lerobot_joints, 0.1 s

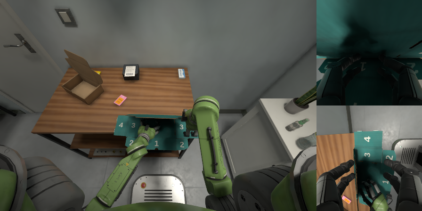R joints -11 -51 74 102 52 -141 -115, 381 -150 955, 27 0 -96, -96 -1 -27, 70, tips 18 -43 147, 18 43 147, -18 43 147, -18 -44 146. L joints -32 -25 -1 121 -8 -49 -52, 447 40 831, 81 -22 -55, 26 97 0, 41, tips 19 29 147, 18 -28 147, -18 -28 146, -18 28 147. Torso joints 710. Base. Head 0 56. Camera 97 1 1545, 56 0 -83, 0 -100 0
{"right_j1.pos": -11.4, "right_j2.pos": -50.8, "right_j3.pos": 74.3, "right_j4.pos": 101.6, "right_j5.pos": 51.8, "right_j6.pos": -141.5, "right_j7.pos": -115.4, "right_grip.pos": 55, "right_thumb_x.pos": 18.4, "right_thumb_y.pos": -42.9, "right_thumb_z.pos": 146.7, "right_index_x.pos": 18.4, "right_index_y.pos": 43.0, "right_index_z.pos": 146.7, "right_middle_x.pos": -18.4, "right_middle_y.pos": 43.2, "right_middle_z.pos": 146.6, "right_ring_x.pos": -18.4, "right_ring_y.pos": -44.0, "right_ring_z.pos": 146.5, "left_j1.pos": -31.8, "left_j2.pos": -24.9, "left_j3.pos": -0.5, "left_j4.pos": 120.7, "left_j5.pos": -8.3, "left_j6.pos": -48.7, "left_j7.pos": -51.5, "left_grip.pos": 33, "left_thumb_x.pos": 18.7, "left_thumb_y.pos": 29.5, "left_thumb_z.pos": 146.8, "left_index_x.pos": 18.4, "left_index_y.pos": -27.6, "left_index_z.pos": 147.2, "left_middle_x.pos": -18.4, "left_middle_y.pos": -27.8, "left_middle_z.pos": 146.4, "left_ring_x.pos": -18.4, "left_ring_y.pos": 28.2, "left_ring_z.pos": 146.9, "t1.pos": 709.8, "forward.pos": 0.0, "left.pos": 0.0, "turn_left.pos": 0.0, "pan.pos": 0.1, "tilt.pos": 56.1}

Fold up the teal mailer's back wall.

{"right_j1.pos": -12.8, "right_j2.pos": -55.2, "right_j3.pos": 66.2, "right_j4.pos": 110.1, "right_j5.pos": 47.4, "right_j6.pos": -135.6, "right_j7.pos": -118.2, "right_grip.pos": 56, "right_thumb_x.pos": 18.4, "right_thumb_y.pos": -43.0, "right_thumb_z.pos": 146.7, "right_index_x.pos": 18.4, "right_index_y.pos": 43.3, "right_index_z.pos": 146.7, "right_middle_x.pos": -18.4, "right_middle_y.pos": 43.2, "right_middle_z.pos": 146.6, "right_ring_x.pos": -18.4, "right_ring_y.pos": -40.8, "right_ring_z.pos": 146.5, "left_j1.pos": -31.8, "left_j2.pos": -24.4, "left_j3.pos": -1.1, "left_j4.pos": 119.1, "left_j5.pos": -8.7, "left_j6.pos": -48.6, "left_j7.pos": -51.1, "left_grip.pos": 35, "left_thumb_x.pos": 20.5, "left_thumb_y.pos": 27.1, "left_thumb_z.pos": 146.7, "left_index_x.pos": 18.4, "left_index_y.pos": -33.2, "left_index_z.pos": 149.3, "left_middle_x.pos": -18.4, "left_middle_y.pos": -28.0, "left_middle_z.pos": 146.7, "left_ring_x.pos": -18.4, "left_ring_y.pos": 28.3, "left_ring_z.pos": 146.9, "t1.pos": 708.9, "forward.pos": 0.0, "left.pos": 0.1, "turn_left.pos": 0.0, "pan.pos": 0.2, "tilt.pos": 56.1}
